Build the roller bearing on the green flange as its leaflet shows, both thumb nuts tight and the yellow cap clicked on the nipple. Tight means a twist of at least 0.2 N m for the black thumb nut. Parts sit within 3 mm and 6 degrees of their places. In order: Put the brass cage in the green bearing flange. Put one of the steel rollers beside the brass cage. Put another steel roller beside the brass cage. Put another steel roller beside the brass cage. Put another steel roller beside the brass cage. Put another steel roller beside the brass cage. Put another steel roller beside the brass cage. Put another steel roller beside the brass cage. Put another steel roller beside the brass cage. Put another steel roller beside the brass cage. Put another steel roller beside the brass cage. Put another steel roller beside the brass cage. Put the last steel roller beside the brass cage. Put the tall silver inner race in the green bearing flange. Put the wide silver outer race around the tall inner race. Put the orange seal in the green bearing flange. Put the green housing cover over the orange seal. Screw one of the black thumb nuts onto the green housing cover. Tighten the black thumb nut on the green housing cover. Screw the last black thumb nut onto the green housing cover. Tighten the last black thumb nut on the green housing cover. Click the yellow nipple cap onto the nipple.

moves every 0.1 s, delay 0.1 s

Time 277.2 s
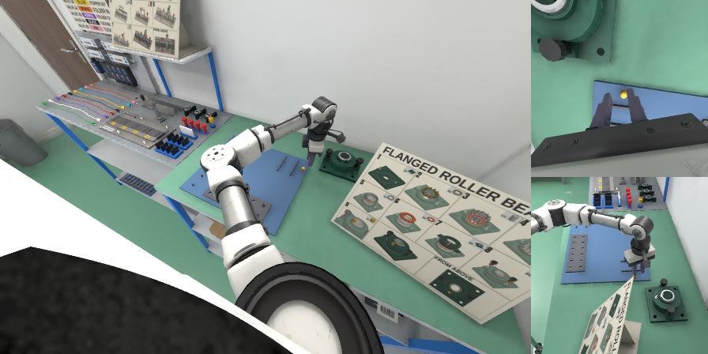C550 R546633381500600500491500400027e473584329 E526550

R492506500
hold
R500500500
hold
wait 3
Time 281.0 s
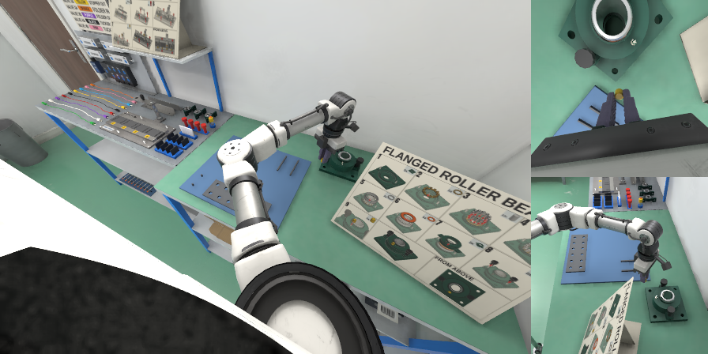C550 R564627380500600500551500414014e488581334 E526550

R522492499500481500500
R522492499500481500500
R522492499501481500500
R522493499501481500500
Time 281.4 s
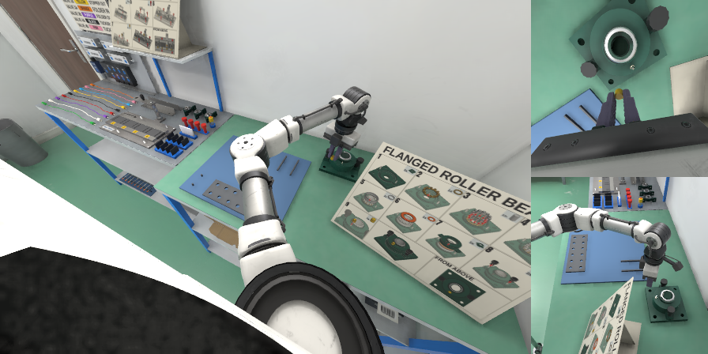C550 R574623379500600500575500434014e496580336 E526550

R521494499500482500500
R518498499500484499500e517496503
R514501499500488499500
R507502500500493500500
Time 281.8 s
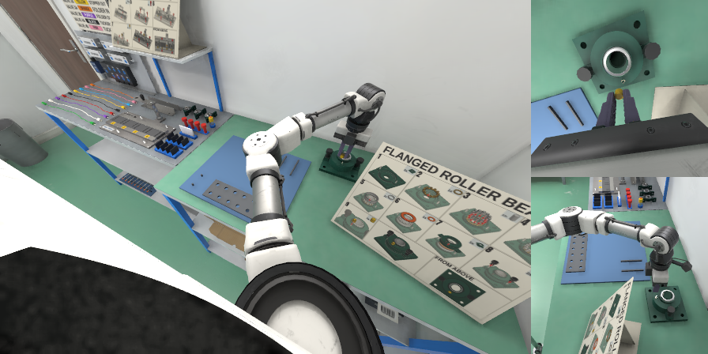C550 R581622379500600500587500451014e502578337 E526550

hold
hold
R500500500
hold
hold
